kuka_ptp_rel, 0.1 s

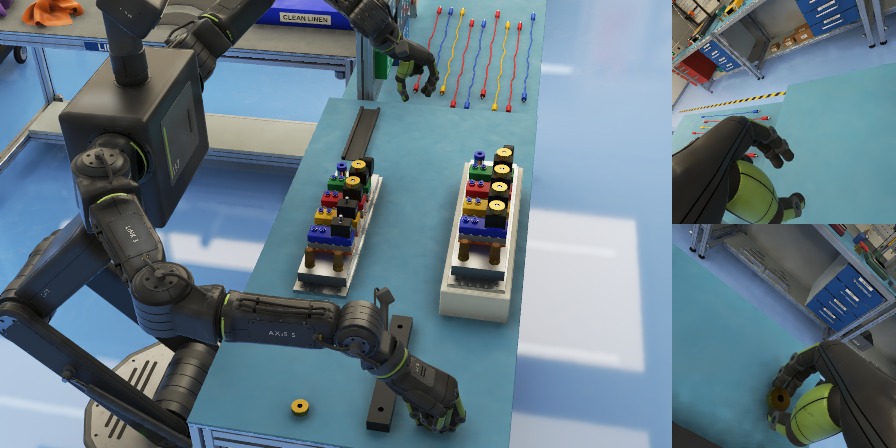R joints 85 54 -85 57 85 -52 4, 644 -455 17, 1 1 -100, 100 -1 1, 19, tips 15 32 124, 24 66 125, 6 65 125, -10 40 63, -21 40 57. L joints 130 56 -123 108 72 -82 87, 509 336 132, 0 2 -100, -79 -62 -1, 36, tips 15 -21 124, 24 -72 125, 7 -72 125, -10 -40 66, -22 -40 59. Torso joints 336. Base. Camera 722 -1368 1122, -18 77 -62, 98 21 -3

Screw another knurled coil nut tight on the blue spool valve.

R: GRIP(3.7)
R: SET_little({little_x -0.4, little_y 0.0, little_z -1.6})
